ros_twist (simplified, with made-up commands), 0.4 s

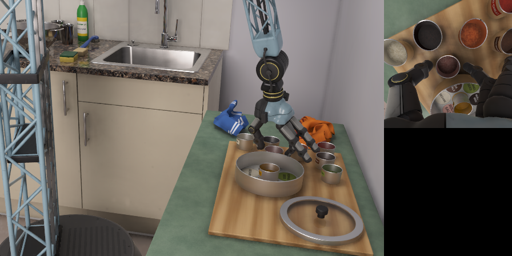R 683 -300 59, 18 11 -98, 68 -73 4, 72, tips 0 -48 176, 30 124 157, 0 47 178, -30 124 157. Camera 148 -1553 642, 19 91 -37, 98 -19 5

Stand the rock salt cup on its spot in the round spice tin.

twist: {linear: {x: 0.000, y: 0.001, z: -0.004}, angular: {x: 0.00, y: 0.01, z: 0.03}}
gripper: {position: 0.068}
thumb: {thumb_x: 0.000, thumb_y: 0.013, thumb_z: 0.000}
index: {index_x: 0.000, index_y: 0.000, index_z: 0.000}
middle: {middle_x: 0.000, middle_y: -0.008, middle_z: 0.000}
ring: {ring_x: 0.000, ring_y: 0.000, ring_z: 0.000}
